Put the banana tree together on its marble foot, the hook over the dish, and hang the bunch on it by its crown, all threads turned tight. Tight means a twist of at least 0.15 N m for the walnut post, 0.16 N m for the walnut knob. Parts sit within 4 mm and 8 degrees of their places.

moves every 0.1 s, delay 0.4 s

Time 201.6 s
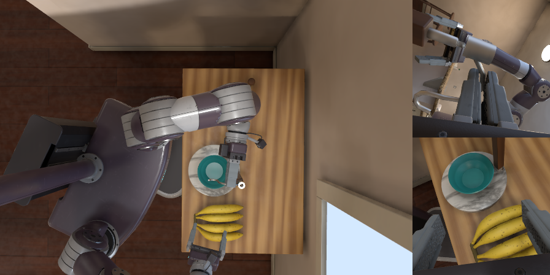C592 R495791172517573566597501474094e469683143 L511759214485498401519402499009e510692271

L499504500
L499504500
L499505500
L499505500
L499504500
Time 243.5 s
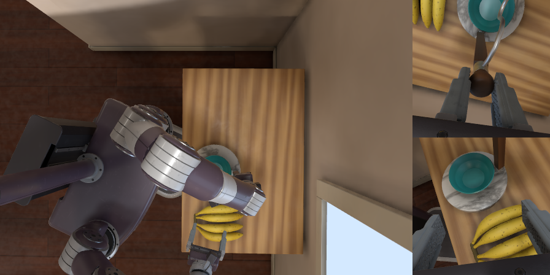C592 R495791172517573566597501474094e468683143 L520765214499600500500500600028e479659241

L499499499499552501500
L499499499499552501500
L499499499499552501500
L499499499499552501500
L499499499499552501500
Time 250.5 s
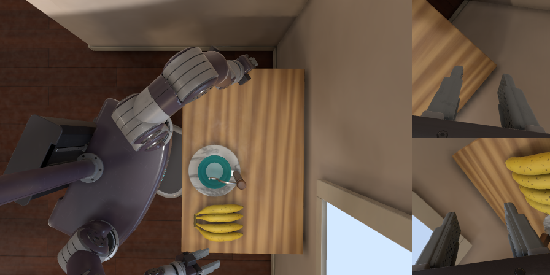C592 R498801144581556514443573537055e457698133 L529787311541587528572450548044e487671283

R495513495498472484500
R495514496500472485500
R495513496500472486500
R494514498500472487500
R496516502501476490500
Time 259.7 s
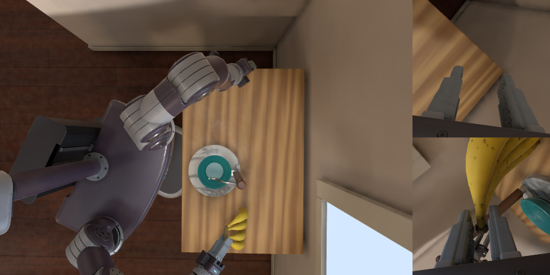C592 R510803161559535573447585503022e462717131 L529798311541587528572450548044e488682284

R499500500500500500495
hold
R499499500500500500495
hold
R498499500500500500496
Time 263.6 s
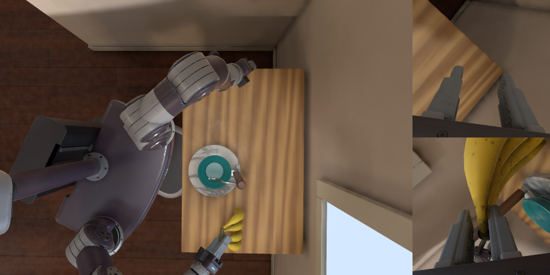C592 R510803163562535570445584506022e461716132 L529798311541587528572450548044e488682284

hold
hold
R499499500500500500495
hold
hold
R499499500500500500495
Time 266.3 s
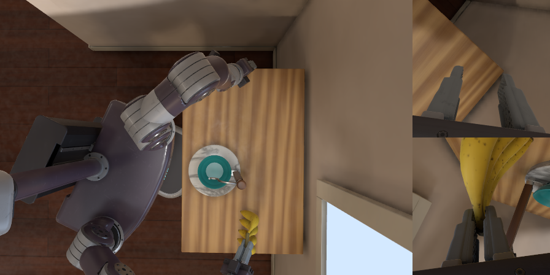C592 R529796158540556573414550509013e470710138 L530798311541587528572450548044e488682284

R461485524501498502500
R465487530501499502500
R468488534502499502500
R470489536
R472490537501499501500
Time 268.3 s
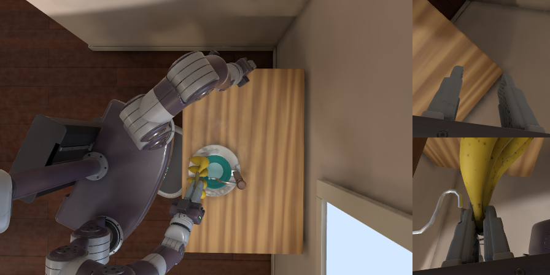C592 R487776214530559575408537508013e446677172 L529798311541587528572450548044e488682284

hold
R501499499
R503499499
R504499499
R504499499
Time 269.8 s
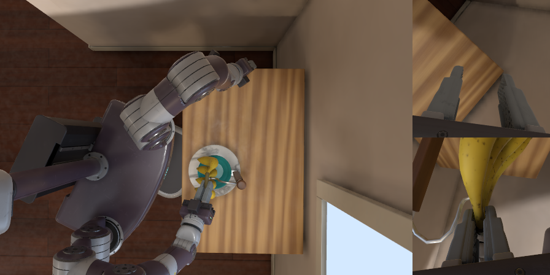C592 R495777214530559575407537507013e451680172 L529798311541587528572450548044e488682284

R504498499
R503499499
R501501499
R500502499
R499503499
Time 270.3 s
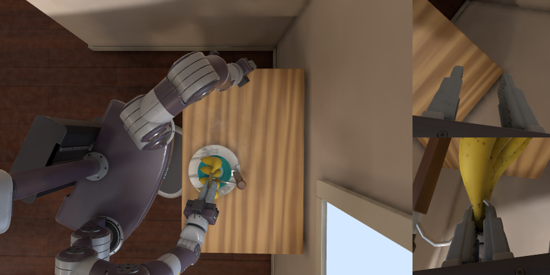C592 R498777214530559575407537507013e452680171 L529798311541587528572450548044e488682284

R499503499
R499503499
R499504499
R498504499
R498503499
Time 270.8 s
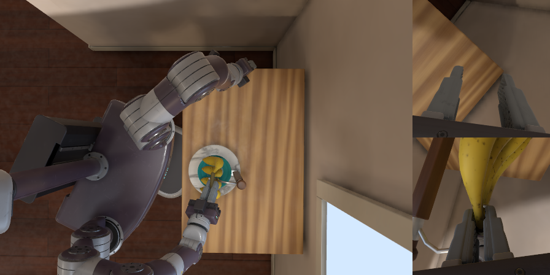C592 R499780214530559575407537507013e454682171 L529798311541587528572450548044e488682284

R499503499
R499503499
R499503500
R499502500
R498501499
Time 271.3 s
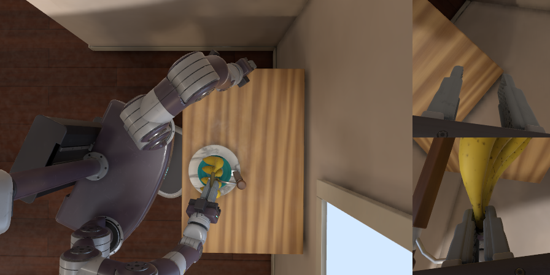C592 R499782213530559575407537507013e456684171 L529798311541587528572450548044e488682284

R498498499
hold
R498498499500500500505
hold
hold
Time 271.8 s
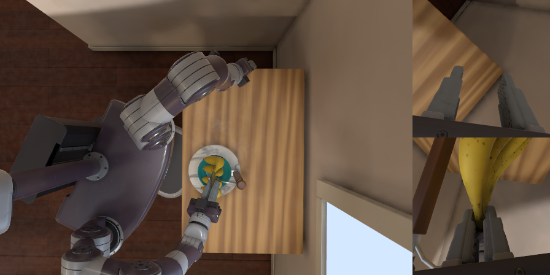C592 R499784214530559575408537508013e458686171 L529798311541587528572450548044e488682284

hold
R498499500500500500510
R498499500500500500508
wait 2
R499499499500500500511
R498497496
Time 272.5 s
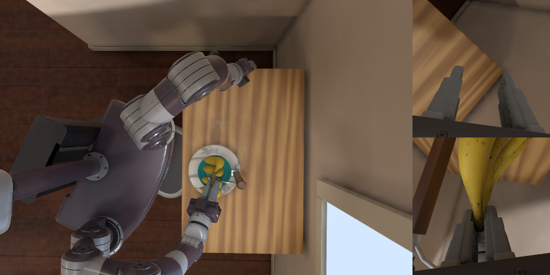C592 R499784214530559575407537508022e458685171 L529798311541587528572450548044e488682284

R497493491
R494487483
R491481477
R489477474
R488475473
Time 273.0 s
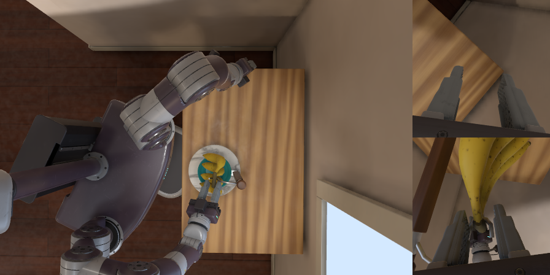C592 R499783213530559575407537508032e457685171 L529798311541587528572450548044e488682284

R488473473500499500500
R489474475
R492481481
R495489489
R497495495
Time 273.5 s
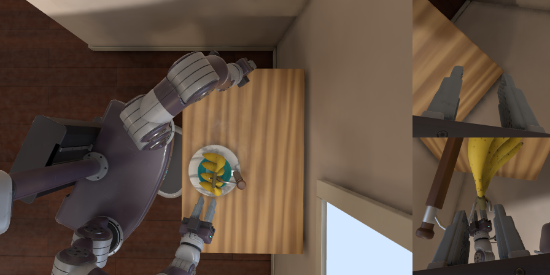C592 R494772199530560574408537508032e448677164 L529798311541587528572450548044e488682284

hold
hold
hold
R499499499
hold
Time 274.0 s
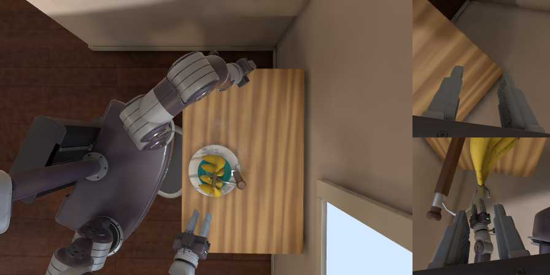C592 R490765192530560574407537507032e440672162 L529798311541587528572450548044e488682284

hold
hold
hold
hold
R501504504
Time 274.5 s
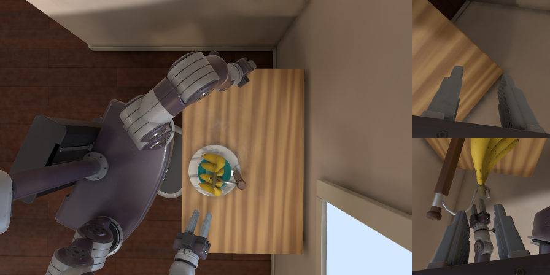C592 R491765192530560575407537507032e440672162 L529798311541587528572450548044e488682284

R504511509
R508520516
R510527522
R510527525
R509525524501501499495
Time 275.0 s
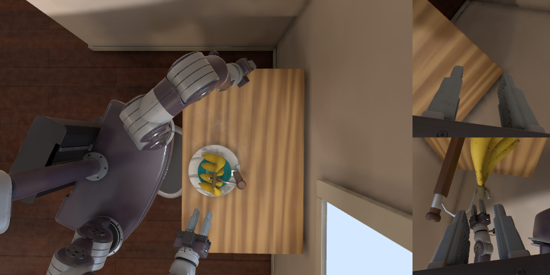C592 R491766193530560575407537507032e441672162 L529798311541587528572450548044e488682284

R507520521
R506515518500500500497
R504510513
R502506508
R500503503
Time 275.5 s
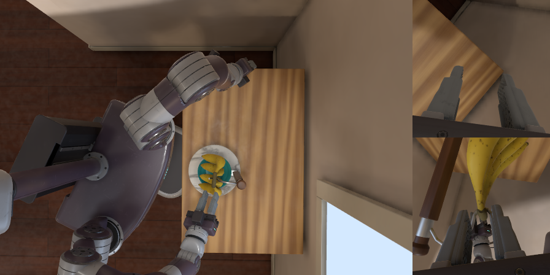C592 R498780206530559575407537508027e454681166 L529798311541587528572450548044e488682284

hold
hold
hold
R499499500500501500495
hold
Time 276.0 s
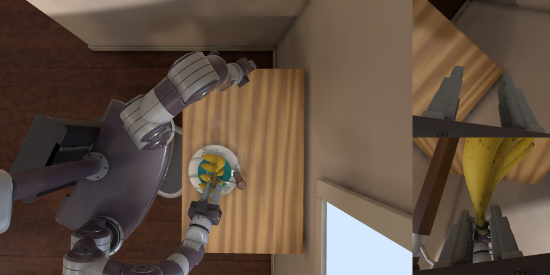C592 R500784212529559575407537507024e459686170 L529798311541587528572450548044e488682284

R498499499500500500495
hold
R498499499500500499496
hold
R498499499500499500496
hold
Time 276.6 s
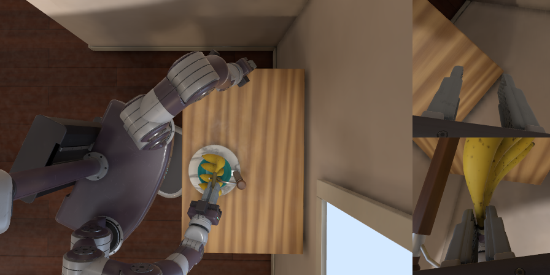C592 R500784212530559575407537508014e458686170 L529798311541587528572450548044e488682284

R499499499500500500505
hold
hold
R499497500
R499496500
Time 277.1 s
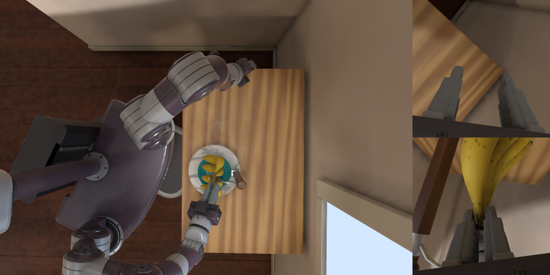C592 R500784211529559575407537507013e458686170 L529798311541587528572450548044e488682284

R500496502
R499497503
R499499502
R499500500
R498499499
hold
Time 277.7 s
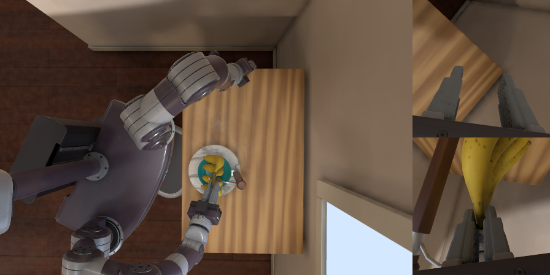C592 R500784212530559575407537507013e458685170 L529798311541587528572450548044e488682284

hold
hold
R499499499
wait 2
R499500500500500500515
hold
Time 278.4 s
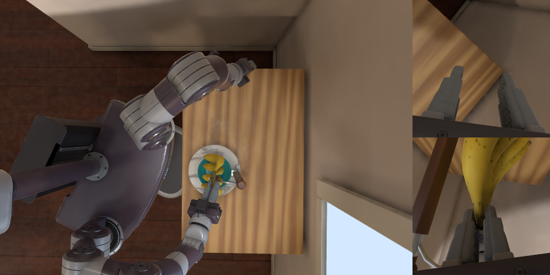C592 R500784213530559575407537507013e458685171 L529798311541587528572450548044e488682284

hold
hold
R498499499
R497496495
R495492489
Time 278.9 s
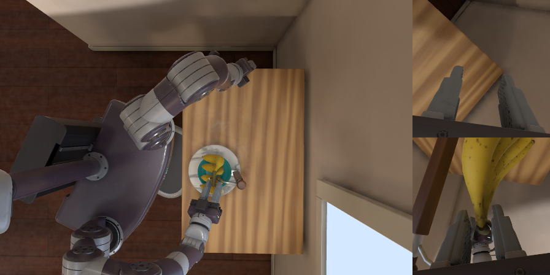C592 R500784213530559575407537507028e458686171 L529798311541587528572450548044e488682284

R492486483
R491481478
R490478475
R489476474501500500500
R490474474
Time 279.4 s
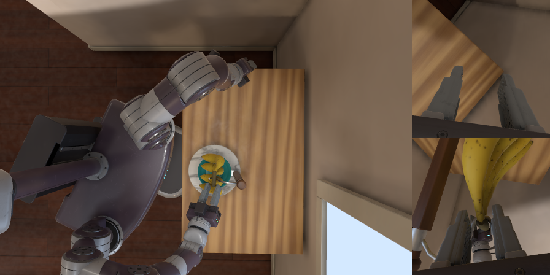C592 R499782210530559575407537507028e457684169 L529798311541587528572450548044e488682284

R490474475
R492481481
R495488489
R498494495
R499498498
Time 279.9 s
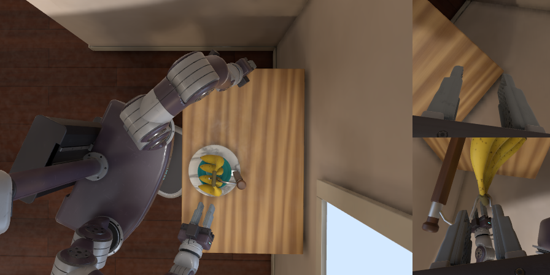C592 R493769196530559575408537508028e446675163 L529798311541587528572450548044e488682284

hold
hold
hold
hold
hold
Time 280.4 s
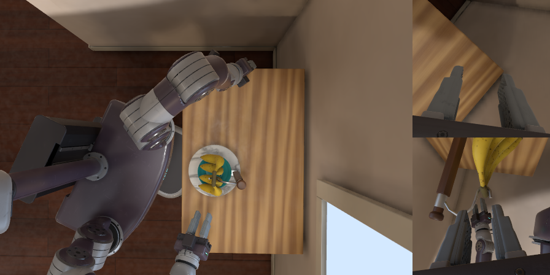C592 R491765191530559575407537508028e441672161 L529798311541587528572450548044e488682284

hold
hold
hold
hold
hold
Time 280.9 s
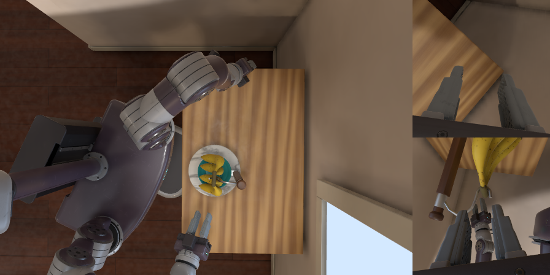C592 R491765191530559575407537508028e441672161 L529798311541587528572450548044e488682284

hold
hold
hold
hold
hold
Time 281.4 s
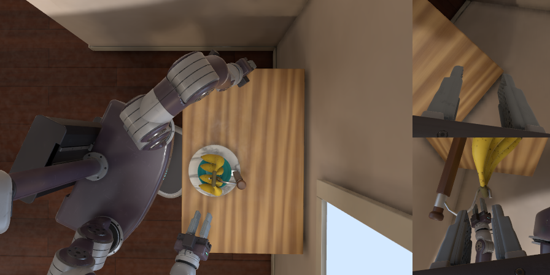C592 R491765191530559575407537508028e441672161 L529798311541587528572450548044e488682284

hold
hold
hold
hold
hold
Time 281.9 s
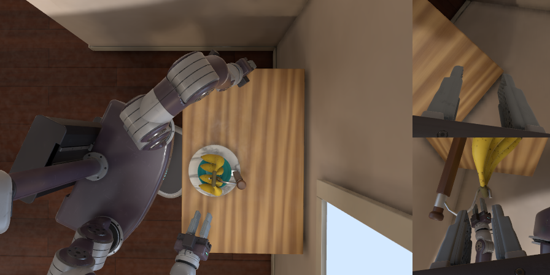C592 R491765191530559575407537508028e441672161 L529798311541587528572450548044e488682284

done
